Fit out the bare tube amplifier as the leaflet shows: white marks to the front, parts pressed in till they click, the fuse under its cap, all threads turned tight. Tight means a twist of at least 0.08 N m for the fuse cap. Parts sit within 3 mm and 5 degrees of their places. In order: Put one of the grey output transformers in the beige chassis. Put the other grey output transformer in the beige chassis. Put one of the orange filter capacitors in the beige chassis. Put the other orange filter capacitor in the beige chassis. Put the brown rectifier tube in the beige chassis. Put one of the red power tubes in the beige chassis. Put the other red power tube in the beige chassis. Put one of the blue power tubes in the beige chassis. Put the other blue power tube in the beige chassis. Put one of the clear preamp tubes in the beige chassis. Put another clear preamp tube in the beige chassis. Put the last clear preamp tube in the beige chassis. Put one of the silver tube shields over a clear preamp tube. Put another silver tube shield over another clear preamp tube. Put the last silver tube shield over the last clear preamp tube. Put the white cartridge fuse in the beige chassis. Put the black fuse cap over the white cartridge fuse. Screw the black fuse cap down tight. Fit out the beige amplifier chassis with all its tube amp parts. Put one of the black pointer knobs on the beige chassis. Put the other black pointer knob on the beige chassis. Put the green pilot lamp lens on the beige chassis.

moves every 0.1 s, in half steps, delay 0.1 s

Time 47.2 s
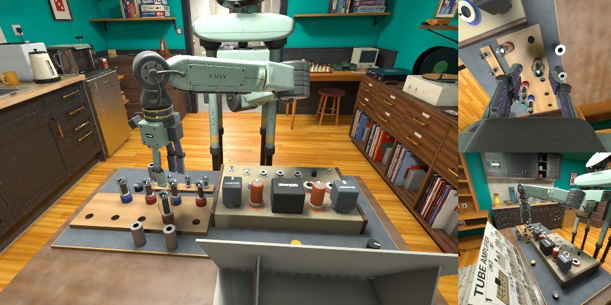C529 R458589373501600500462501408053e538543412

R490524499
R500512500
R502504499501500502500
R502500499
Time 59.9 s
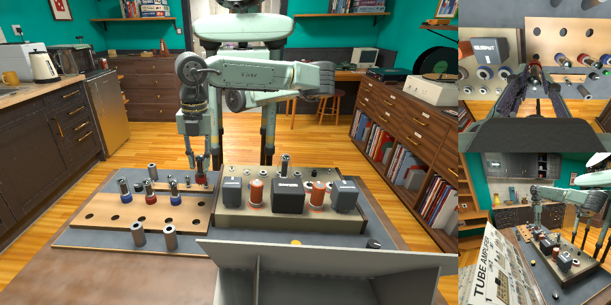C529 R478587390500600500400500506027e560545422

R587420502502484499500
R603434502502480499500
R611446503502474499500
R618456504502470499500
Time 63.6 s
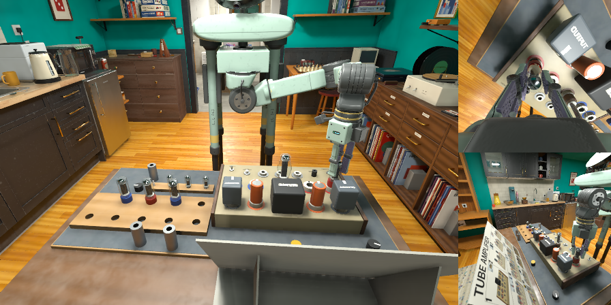C529 R573598393501600500423501436027e597552478

R500518500
hold
R500516500
R500508500
R500498500
R500496500
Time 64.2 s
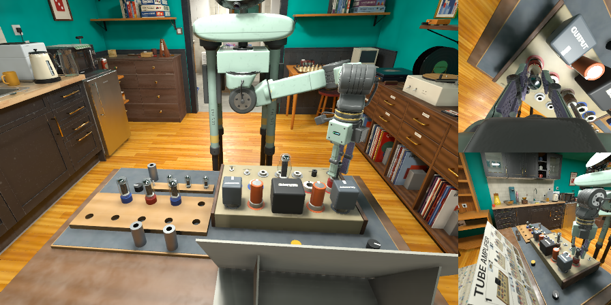C529 R573598393501600500423501436027e597552478

hold
hold
R500500500
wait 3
R500500500500500500513
hold
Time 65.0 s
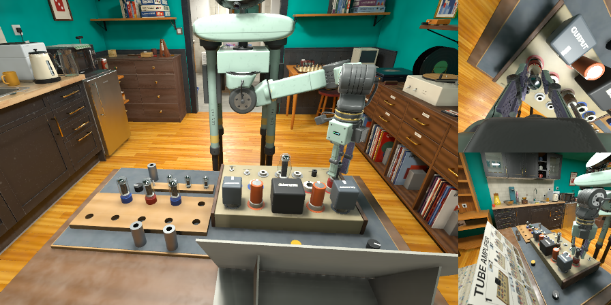C529 R573598393501600500423501436027e597552478

hold
hold
R500492500
R500472500
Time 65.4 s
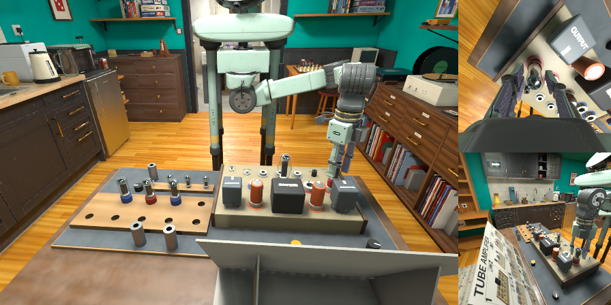C529 R573598393501600500423501436040e597552478

R500452500
R498434501
R486432500501500502500
R458444501499498503500
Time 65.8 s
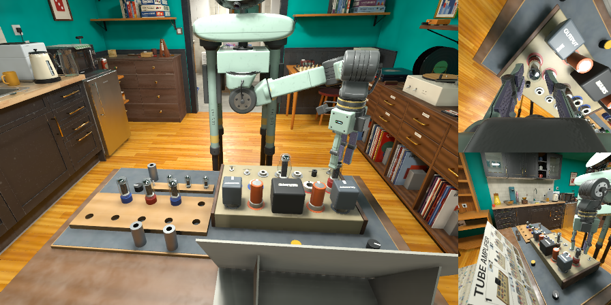C529 R573589393501600500423501436040e596547477

R427462501
R398474500500496500500
R380482500500494500500
R372492500501492502500e472466456
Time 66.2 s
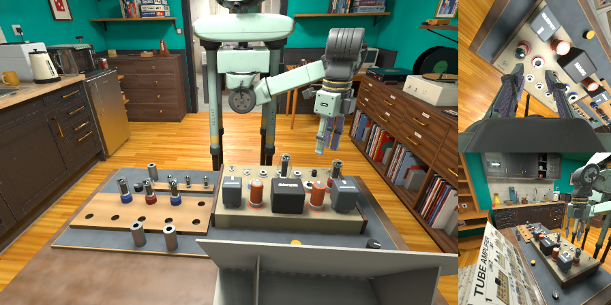C529 R559579393500600500424500435040e593541473

R373498502501492502500e467464452
R373502502501494502500e471490435
R372504500499494503500e469502425
R372508500499492503500e462502420
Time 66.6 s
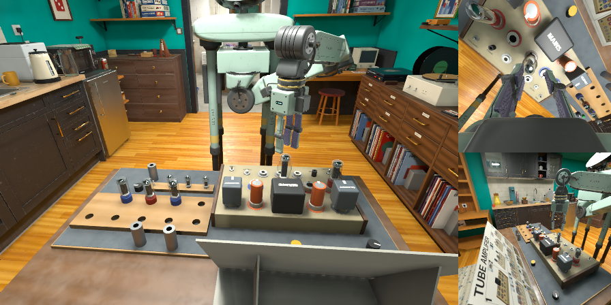C529 R532578393501600500428501431040e586535462

R372510500500490500500e455508413
R375512501500492500500e447504415
R377514500501492502500e440512412
R375514501499492503500e429510414
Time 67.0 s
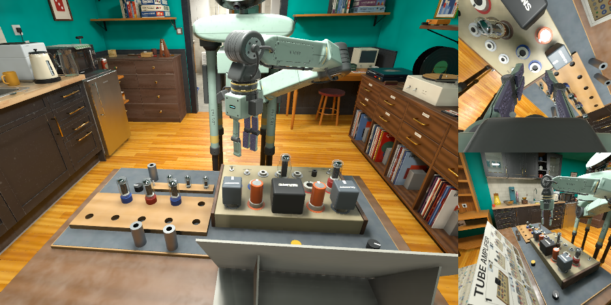C529 R504581393501600500432501426040e576536444

R374518499498492501500e422512417
R377520500498492501500e417518420
R375520501499492503500e410514429
R378524501499492503500
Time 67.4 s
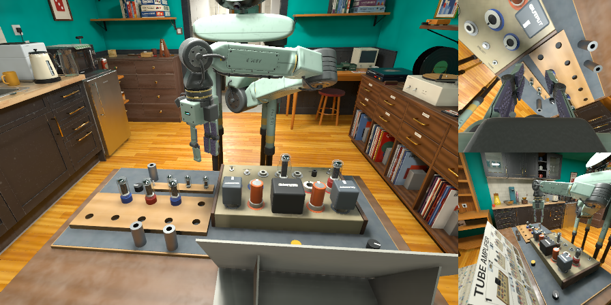C529 R477584393501600500437501422040e559538425

R377526500498494501500
R381530499498494501500e400520450
R396532500e410538455
R415536499499496503500
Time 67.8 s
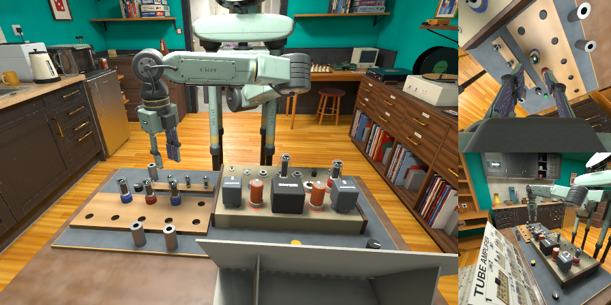C529 R451590393501600500441501419040e538540413

R442534499
R470528498
R489522497
R499510498
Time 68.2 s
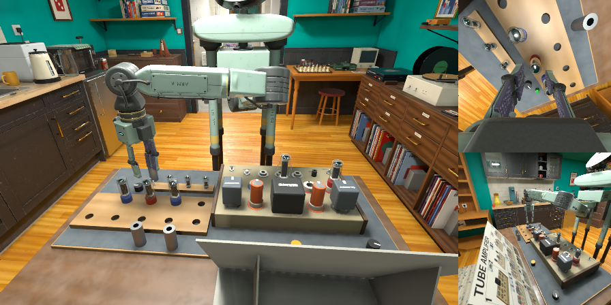C529 R437597393500600500443500418040e525545408

hold
R502500499
hold
hold
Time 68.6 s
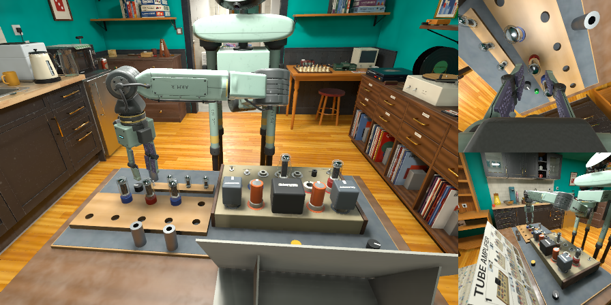C529 R437598393500600500443500418040e525545408

R501516502500498500500
R501536502
R500552500
R500556500
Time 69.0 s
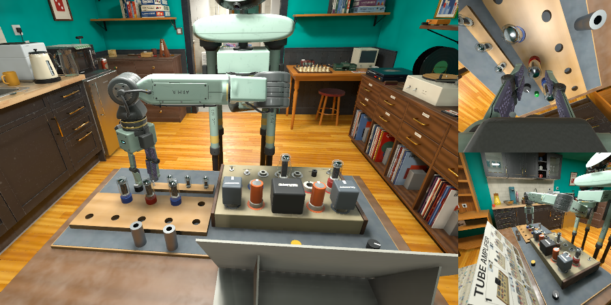C529 R437603393500600500443500418040e526547407

R500544500
R500528500500500500460
R500512500
hold
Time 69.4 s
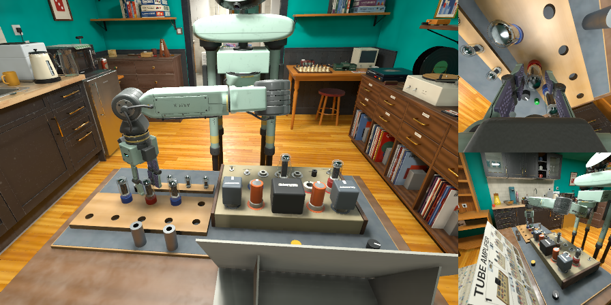C529 R437612393500600500443500418037e526551406

hold
hold
hold
hold
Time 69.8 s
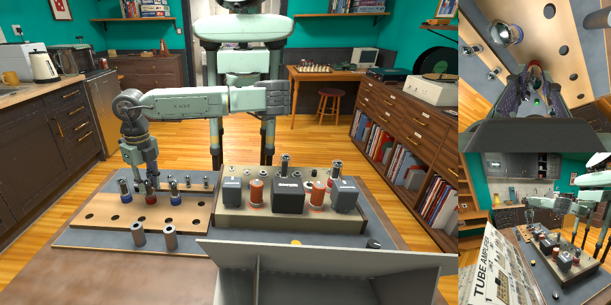C529 R437612393500600500443500418027e526552406

hold
R500496500
R500480500
R500458500
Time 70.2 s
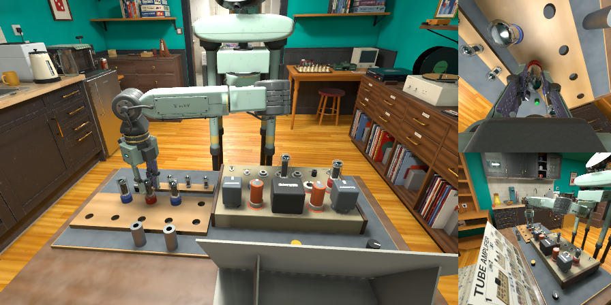C529 R437611393500600500443500418027e526551406

R500428500
R503406501
R522404501
R542412499500502500500
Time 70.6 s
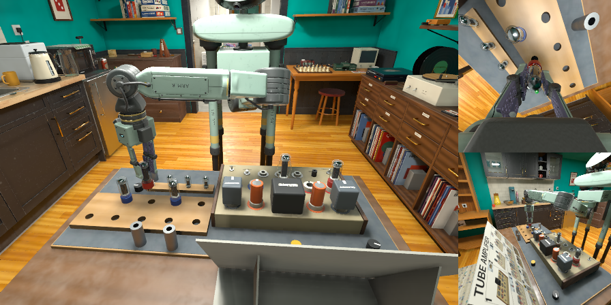C529 R437595393500600500443500418027e526545408

R571420500500504500500
R594428500502506499500
R609438500502506499500
R613448500501506497500
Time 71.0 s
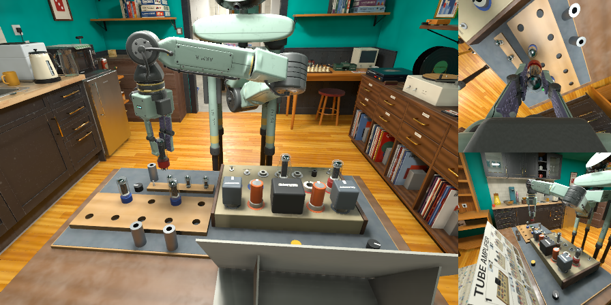C529 R454578393499600500441499420027e538538414

R616456500501508497500
R619462501502508499500
R620466500502508499500
R625468499501508497500
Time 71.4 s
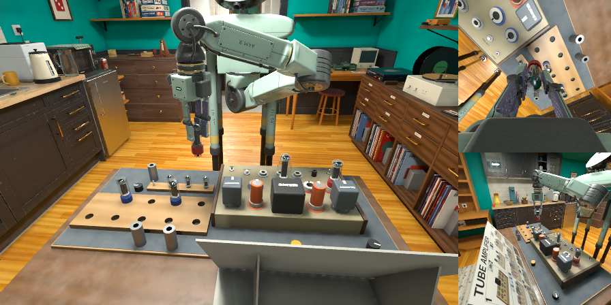C529 R479568393499600500436499423027e556538423

R623474500501508497500e577494570
R626478501502510499500e573488579
R626482501502510499500e565484584
R625486499502508499500e557494580
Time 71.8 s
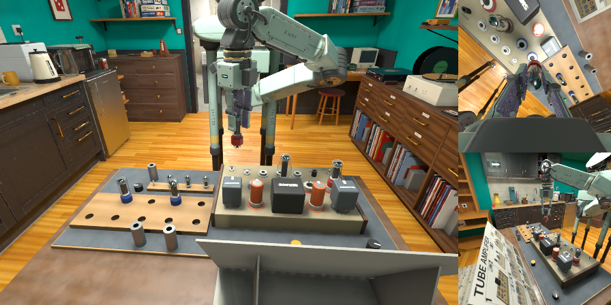C529 R506562394499600500431499428027e573538438

R625492499501508497500e550492582
R625498499499508498500e545500578
R623508500499508498500e537498578
R625518499500508500500e534506573
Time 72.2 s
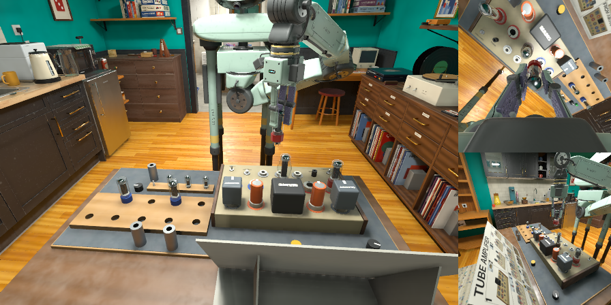C529 R533561394500600500427499432027e585537455

R609534500e526504564
R587550499501504497500e523514552
R555568501e522530531
R528584499e523544518
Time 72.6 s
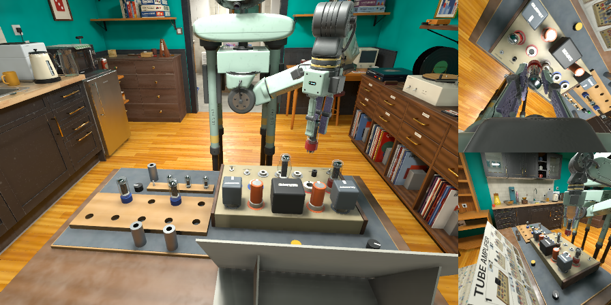C529 R555570394500600500424500435027e591539469

R509584499500500500500e519542512
R502574499
R500552500
R500532500
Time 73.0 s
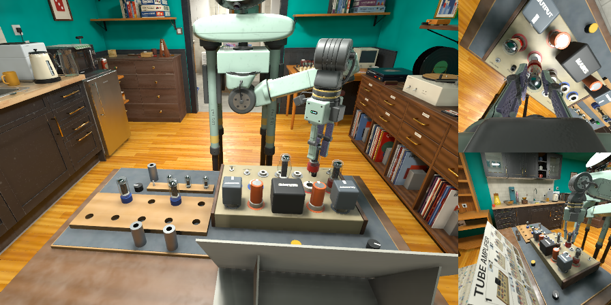C529 R557587394500600500424500435027e595548472

R498514501
R498504501
hold
hold
R502512499500502500500
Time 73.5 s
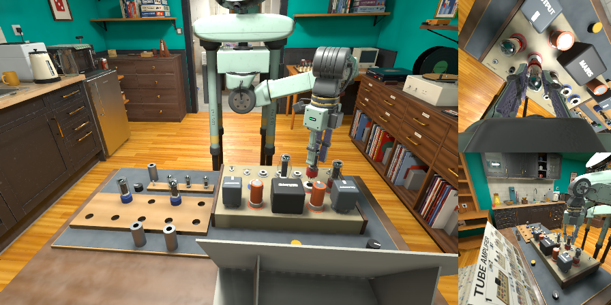C529 R557589394500600500424500435027e596550472

R502524499499504498500
R500526500
R500520500
R500516500
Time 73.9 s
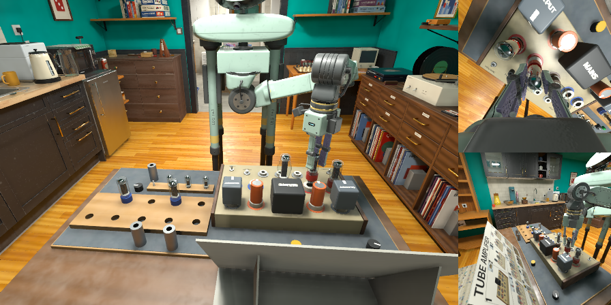C529 R557593394501600500423500436027e596552473

R500516500
R500516500
R500514500
R500514500
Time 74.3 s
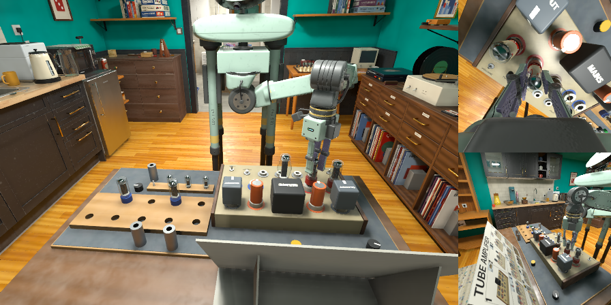C529 R557597394501600500423500436027e597554473

R500514500
R500514500
R500516500
R500518500
